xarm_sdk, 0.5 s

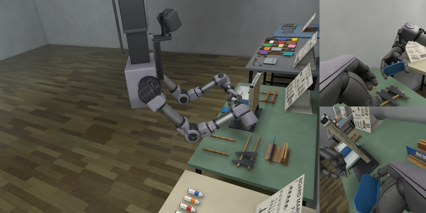R 549 -105 205, -52 72 -45, 83 30 -47, 43, tips 14 8 124, 24 88 126, 5 45 63, -12 43 55, -28 40 50. L 570 36 223, -28 -64 -71, -69 65 -31, 21, tips 15 -29 124, 22 -65 125, 5 -64 125, -11 -40 66, -27 -37 59. Base. Camera 125 -1410 1095, -3 87 -49, 99 -3 -10
right.set_servo_cartesian([548.9, -105.5, 204.7, -134.2, -49.3, 72.2])
right.set_gripper_position(381)
right.move_thumb(14.4, 8.5, 124.2)
right.move_index(24.2, 87.7, 125.8)
right.move_middle(5.0, 45.3, 62.9)
right.move_ring(-11.8, 43.3, 55.5)
right.move_little(-27.8, 40.3, 50.4)
left.set_servo_cartesian([570.0, 35.9, 223.1, -156.5, -38.8, -148.5])
left.set_gripper_position(183)
left.move_thumb(14.9, -28.8, 123.9)
left.move_index(22.1, -64.8, 124.8)
left.move_middle(5.0, -64.1, 125.0)
left.move_ring(-11.3, -40.4, 66.1)
left.move_little(-27.0, -37.4, 59.0)
base.move(0.0, 0.0, 0.0)

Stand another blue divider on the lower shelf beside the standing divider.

right.set_servo_cartesian([538.0, -16.7, 163.8, -134.6, -55.5, 82.4])
right.set_gripper_position(244)
right.move_thumb(16.5, 24.5, 123.1)
right.move_index(23.2, 70.5, 125.7)
right.move_middle(5.0, 45.4, 63.0)
right.move_ring(-11.7, 43.4, 55.5)
right.move_little(-27.6, 40.4, 50.3)
left.set_servo_cartesian([570.2, 36.7, 222.8, -156.5, -38.7, -148.3])
left.move_thumb(14.9, -28.9, 123.9)
left.move_index(22.0, -65.1, 124.8)
left.move_middle(5.0, -64.5, 125.0)
left.move_ring(-11.4, -40.5, 66.0)
left.move_little(-27.4, -37.7, 58.6)
base.move(0.1, 0.0, 0.0)
